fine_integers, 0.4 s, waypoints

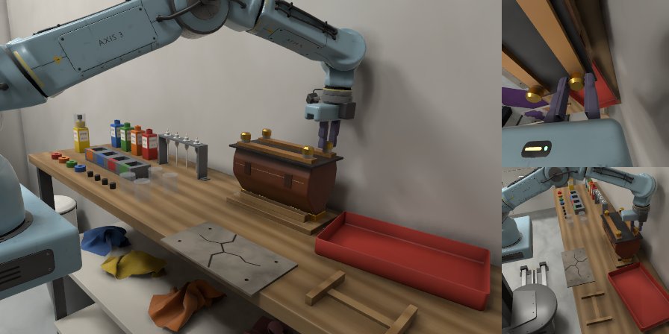R 689 -264 187, 0 1 -100, 98 -18 0, 24. Base. Camera -27 -654 350, 72 63 -28, 67 -74 5
68945,-26395,18684,-24049,-20093,-190,2351,0,0,0

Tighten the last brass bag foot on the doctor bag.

68952,-26626,18584,-24098,-20062,-159,3368,1,-11,0
